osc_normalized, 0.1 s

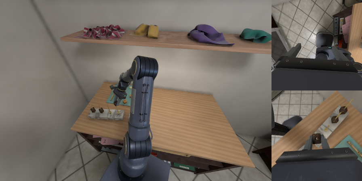R 354 -426 994, 18 47 -86, 93 -37 0, 27. L 371 246 1285, 0 0 -100, 0 -100 0, 110. Base. Head -64 43. Camera 8 -75 1577, 32 -65 -69, -90 -44 0

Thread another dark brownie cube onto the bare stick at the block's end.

[0.001, -0.003, -0.028, 0.000, 0.000, 0.000, 0.54, 0.000, 0.000, 0.000, 0.000, 0.000, 0.000, -1.00, 0.000, 0.000, 0.000, 0.000, 0.000]
